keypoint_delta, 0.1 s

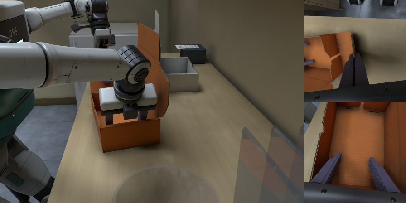R -75 382 653, -13 86 49, 96 0 26, 71. L -159 330 900, 13 91 -40, -27 42 86, 2. Base. Camera 401, 0 41 91, 100 0 0

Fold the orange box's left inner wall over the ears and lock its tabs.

R500511500495501498504501500 L511477469492509526490517532 B500500500
